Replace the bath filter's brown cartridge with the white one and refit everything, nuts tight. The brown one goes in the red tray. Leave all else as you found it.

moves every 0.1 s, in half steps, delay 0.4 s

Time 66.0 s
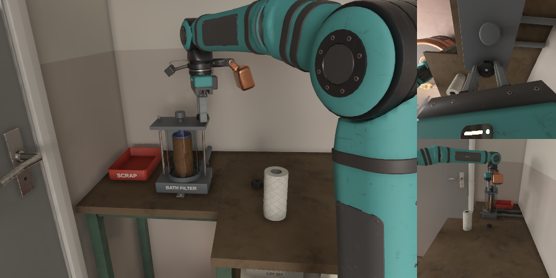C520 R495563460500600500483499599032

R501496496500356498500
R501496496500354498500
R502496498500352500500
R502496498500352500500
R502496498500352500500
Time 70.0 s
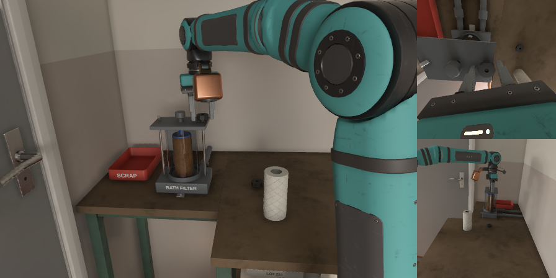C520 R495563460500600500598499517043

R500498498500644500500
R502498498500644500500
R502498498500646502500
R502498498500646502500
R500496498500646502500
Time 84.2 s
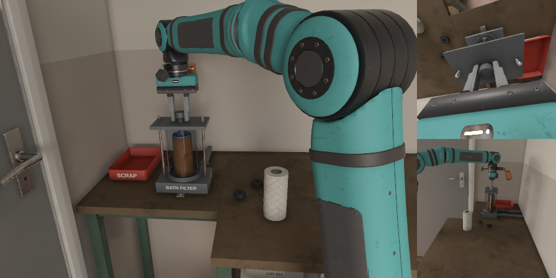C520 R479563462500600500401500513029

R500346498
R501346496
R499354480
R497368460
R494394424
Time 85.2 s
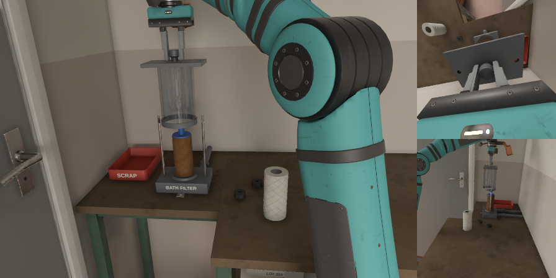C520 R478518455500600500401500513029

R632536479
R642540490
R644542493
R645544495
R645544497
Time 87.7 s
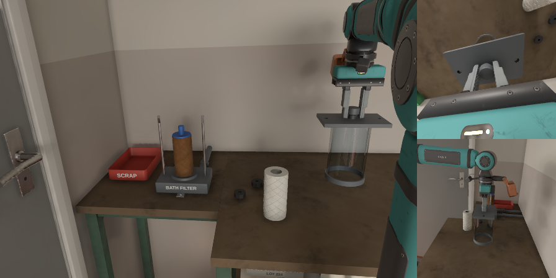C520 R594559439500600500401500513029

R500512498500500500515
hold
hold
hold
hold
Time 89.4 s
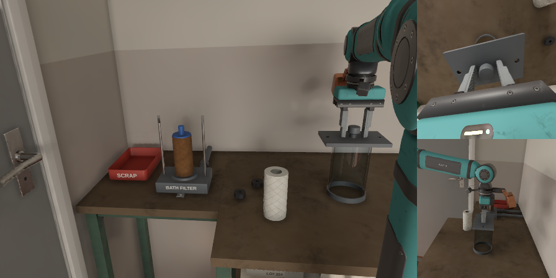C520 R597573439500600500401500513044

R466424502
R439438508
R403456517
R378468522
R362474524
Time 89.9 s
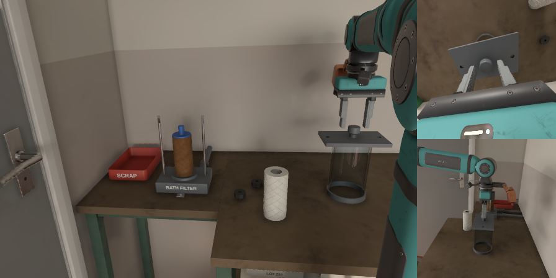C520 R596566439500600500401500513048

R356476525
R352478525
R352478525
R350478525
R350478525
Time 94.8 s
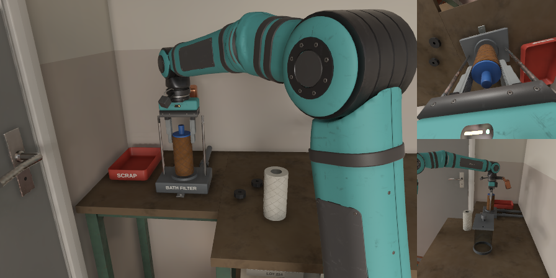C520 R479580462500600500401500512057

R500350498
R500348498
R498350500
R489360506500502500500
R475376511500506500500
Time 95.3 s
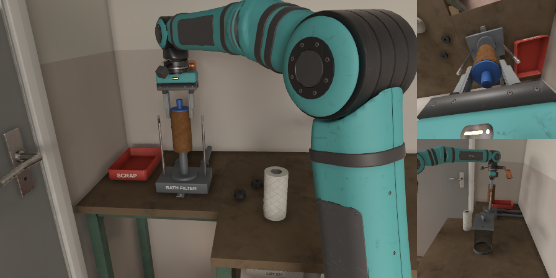C520 R479558462500600500401500513057

R451414525500512500500
R428456536500516500500
R407504546500520500500
R394538552500522500500
R390560555500524500500
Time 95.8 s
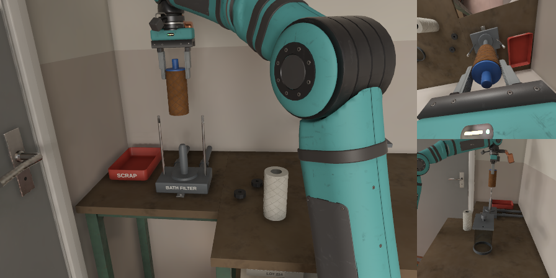C520 R478531463500600500401500513057

R388570557500524502500
R390576557500524502500
R392582554500522502500
R400592551500522500500
R411602544500520500500
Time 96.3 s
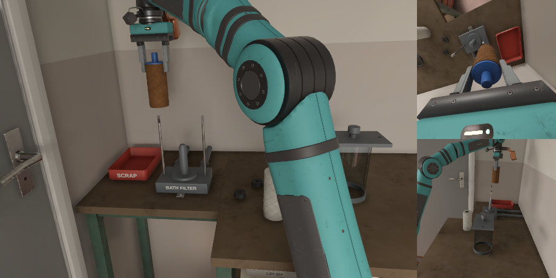C520 R461530472500600500403500526057

R428616536500516500500
R445624527500512500500
R466626519
R481618509
R492594503500502502500
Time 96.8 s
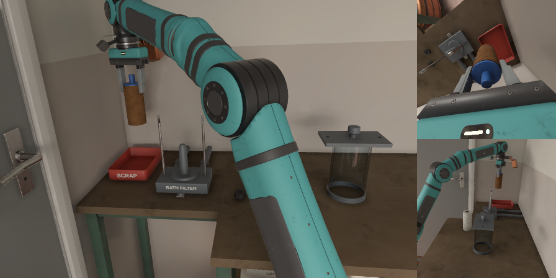C520 R440547482500600500409500541057

R500566498
R502536498
hold
hold
hold
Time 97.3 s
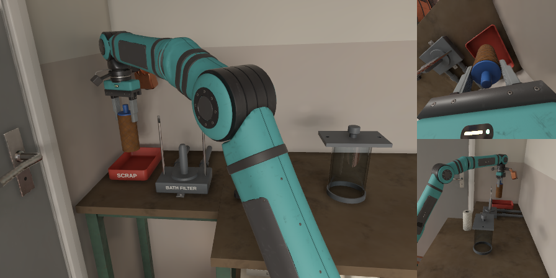C520 R432571486500600500411500545057

hold
R502508500
R502520500
R502542500
R502560498
R502562498
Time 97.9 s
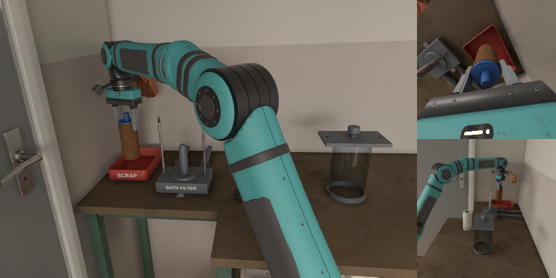C520 R432576486500600500411500546057

R502556498
R502540500
R502528498
R502516500
R502508498500500500515
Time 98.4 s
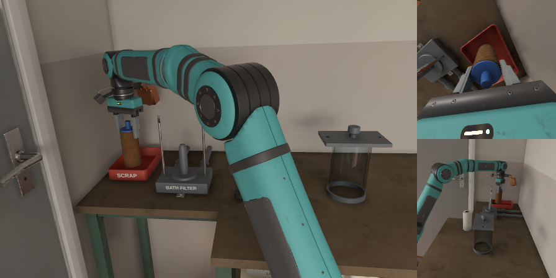C520 R432585486500600500411500546057

hold
hold
hold
hold
hold
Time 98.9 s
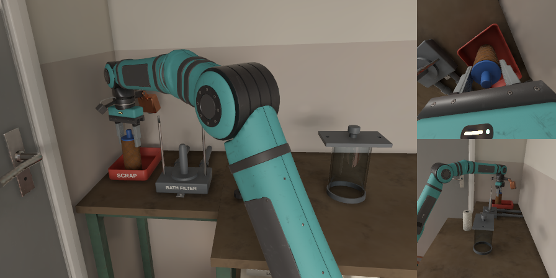C520 R432591486500600500411500546057

R502484500
R502468500
R502436500
R502406498
R505376495
R515362488500498500504
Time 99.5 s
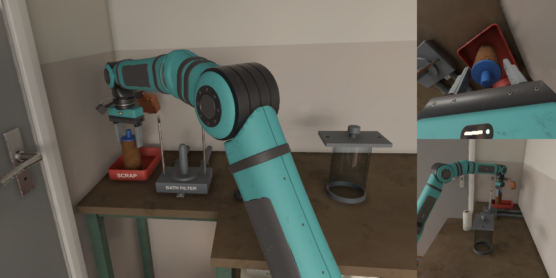C520 R432590486500600500411500546072

R537364475
R563378460500494500500
R591408442500492500500
R612440429500490500500
R625468419500490500500
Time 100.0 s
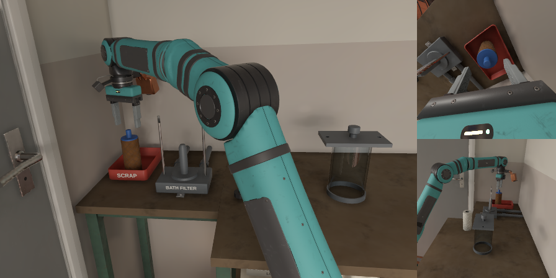C520 R433571486500600500411500545076

R628486417500488500500
R630494415500488498500
R630498417500488498500
R630500415500488498500
R632500414500488500500
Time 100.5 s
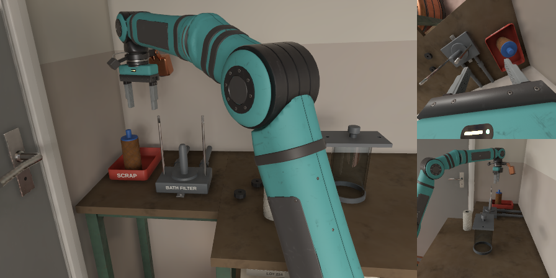C520 R452557474500600500409500540076

R632498414500488500500
R632498414500488500500
R630498415500488500500
R630500415500488500500
R630500415500488498500
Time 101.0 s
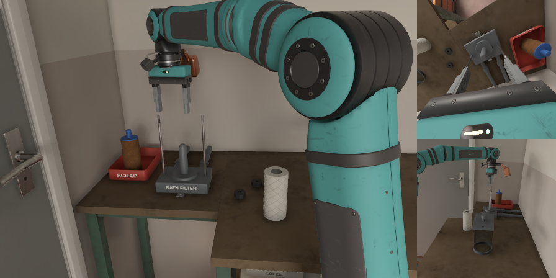C520 R477557458500600500406500533076

R630500415502488498500
R630498415502488498500
R630498415500488500500
R628502415500488500500
R626510417500488498500
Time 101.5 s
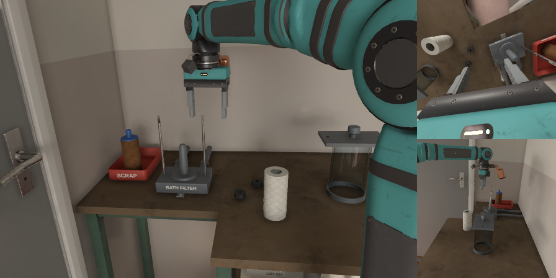C520 R502557442499600500403500525076

R621530420500490498500
R610554427500490498500
R587582442
R561598460500494498500
R535588475
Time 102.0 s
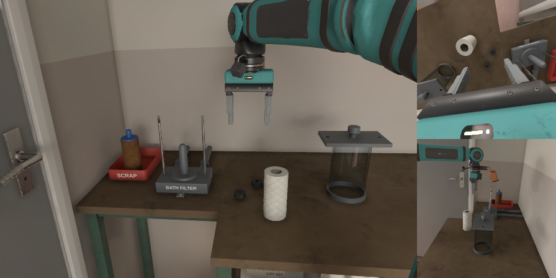C520 R527558426499600500401499517076

R517566488
R507538493
hold
hold
hold
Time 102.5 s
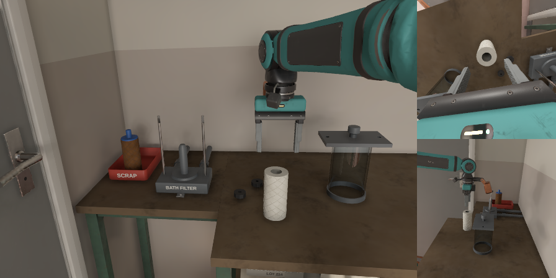C520 R541573417500600500401500513076

R500500498
hold
hold
hold
R498510500
R494524501
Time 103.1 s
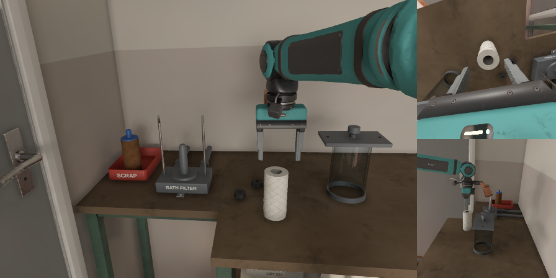C520 R542577417500600500401500513076

R494552501
R494572499
R498572498
R500558498
R500536498
hold
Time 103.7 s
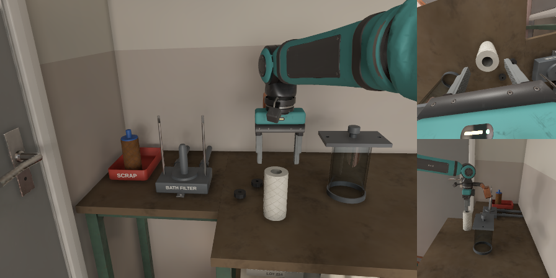C520 R541579417500600500401500513076

hold
hold
R502498498500500500473
hold
hold
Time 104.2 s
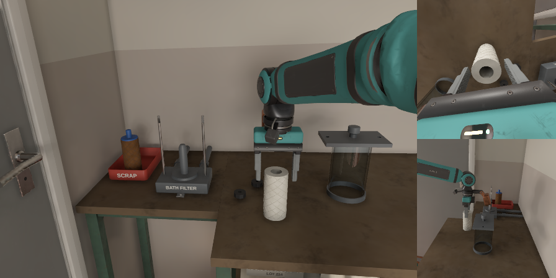C520 R541591417500600500401500513076

hold
hold
hold
R500486500502500500490
R496472501
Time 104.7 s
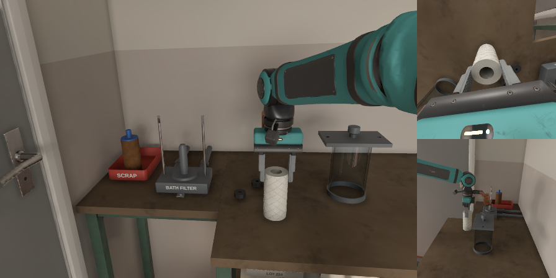C520 R541592417500600500401500513057

R482448504
R461430511
R432420521
R407418530
R390418536
R382420539498500502500
R378418540
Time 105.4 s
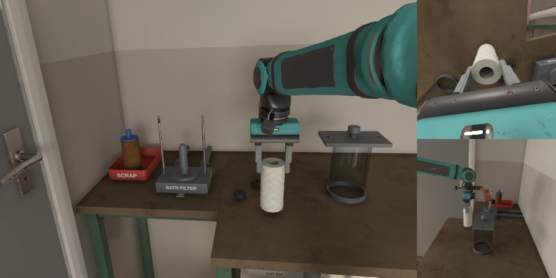C520 R538584418501600501401501513057

R378420540
R378420540
R381420546
R386424557
R394428572
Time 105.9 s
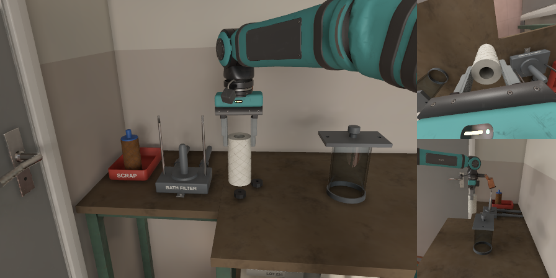C520 R516569426501600500401501513057

R405434591
R419440605
R430452614
R442466614
R454496597
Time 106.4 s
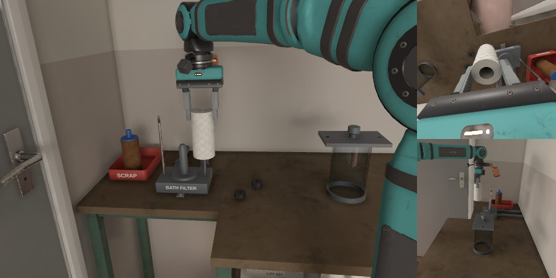C520 R494554436500600500401500513057

R467524575
R480542545
R491542523
R497530508
hold
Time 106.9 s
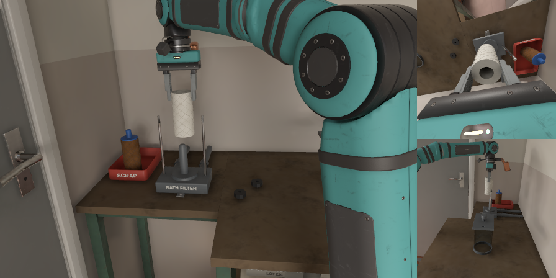C520 R481548457500600500401500513057

hold
hold
R500498498
hold
R500498498
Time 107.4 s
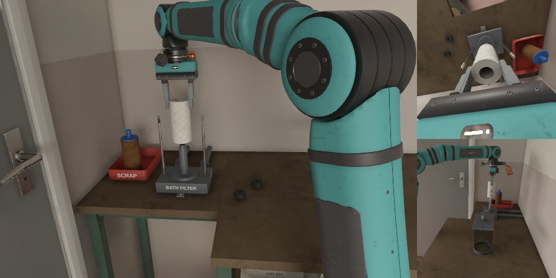C520 R479554462500600500401500513057

R500506498
R502516498
R501528496
R501534496
R502544498
R500556498
R500576498
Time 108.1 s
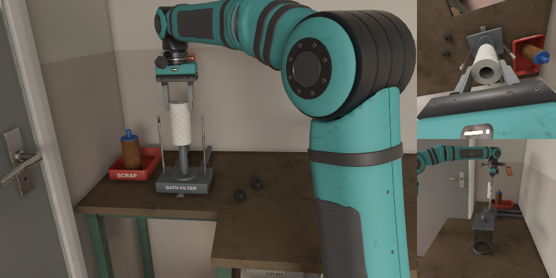C520 R479556462500600500401500513057

R500592498
R502590498
R502576498
R502554498
R502536498
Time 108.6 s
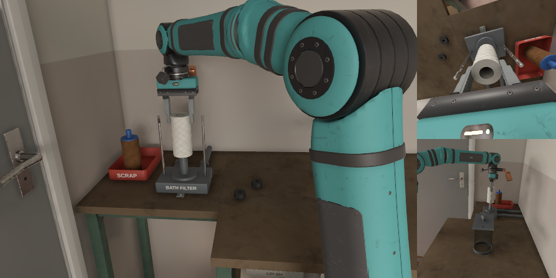C520 R479567462500600500401500513057

R502520498
R500510498502500500515
R500504498
R500500498
R502498498500500500500
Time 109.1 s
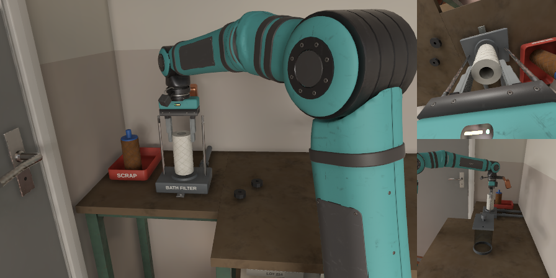C520 R479580462500600500401500513057

hold
hold
R500498498
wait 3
R502486500
R502470500
R502442498
R500414498
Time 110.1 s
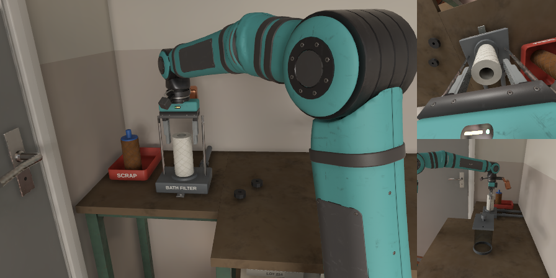C520 R479582462500600500401500513072

R498388498
R494374501500502500464
R481384509500504500500
R460406519500508500500
R430442535500514500500
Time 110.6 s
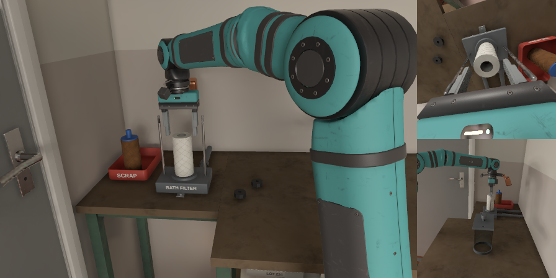C520 R479573462500600500401500513072

R405474549500520500500
R386500557500524500500
R379514562500526500500
R375520565500528500500
R375522565500528500500
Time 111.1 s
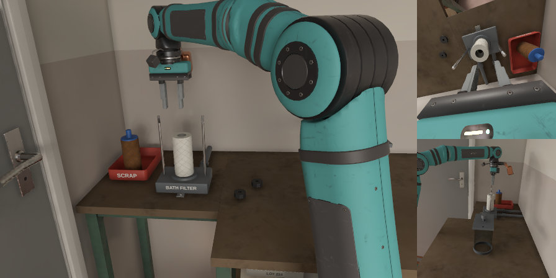C520 R474555464500600500401500516036

R377528562500526500500
R383538560500524502500
R403554549500520502500
R430568535500516502500
R460564521
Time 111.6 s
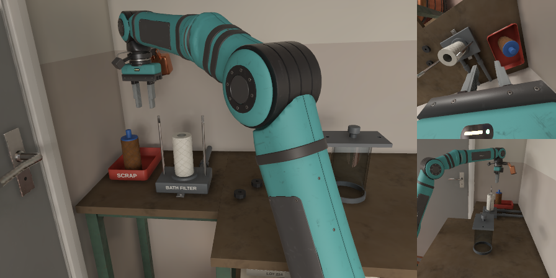C520 R449557478501600500406500535036

R481552509
R492532503
hold
hold
hold
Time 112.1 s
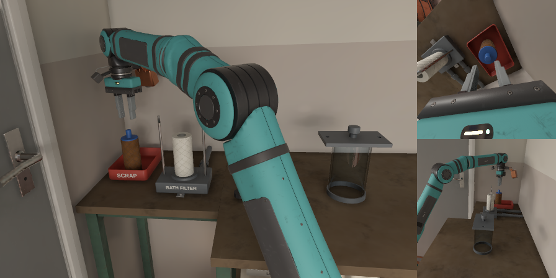C520 R433568486500600500411500545036

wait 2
R502506498
R502518498
R502538498
R502554498
R502554498
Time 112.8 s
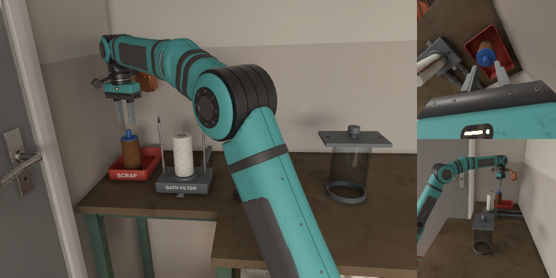C520 R432571486500600500411500546036

R502544498
R502526498
hold
hold
hold
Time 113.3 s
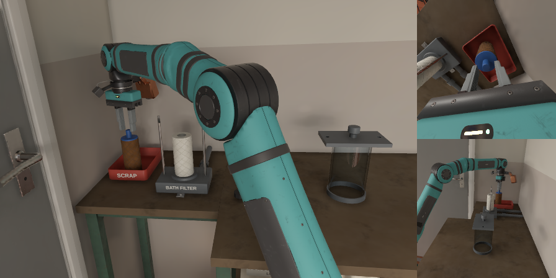C520 R432579486500600500411500546036

R502498500500500500464
hold
hold
hold
hold
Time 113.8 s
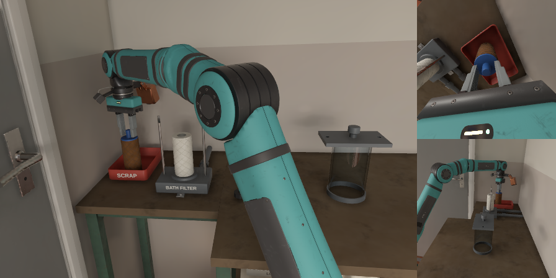C520 R432582486500600500411500546036

hold
R502484498
R502468498
R504436498
R509408495500498500500
R530388484500494500500
R556386468500488500500
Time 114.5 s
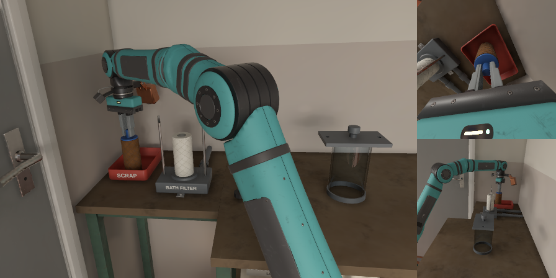C520 R432582486500600500411500546016

R587402452500482500500
R609422441500478500500
R625438435500474500500
R630446433500474500500
R632452430500472500500
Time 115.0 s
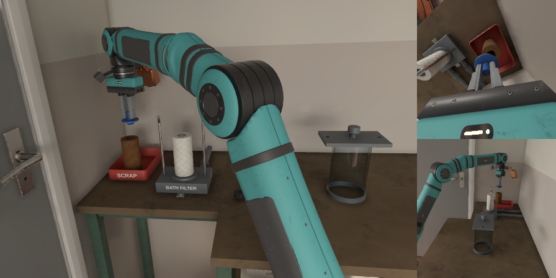C520 R437564484500600500409500542016

R630462431500472500500
R621490434500474498500
R607522442500478498500
R579562455500484498500
R555586471500488500500
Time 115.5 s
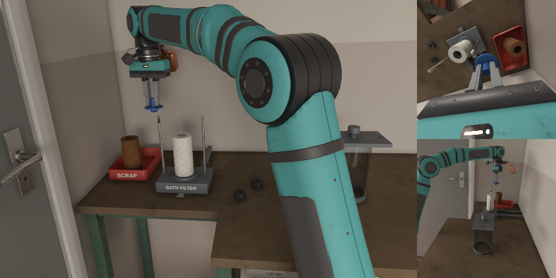C520 R461553472500600500403500526016

R530584482
R515566492
R505538495
R502518498
hold
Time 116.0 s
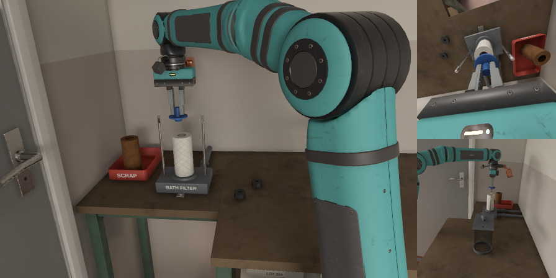C520 R478561462500600500401500513016

hold
hold
R501502496
R501510496
R501516496
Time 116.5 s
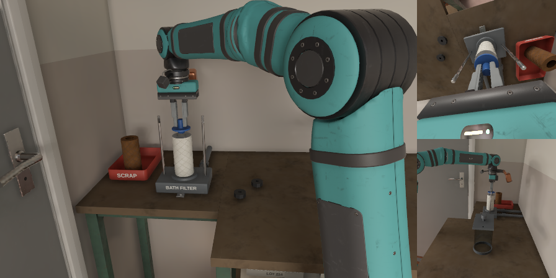C520 R479568462500600500401500513016

R500520498
R500520498
R500518498
R502512498
R502506498500500500516
R502502498
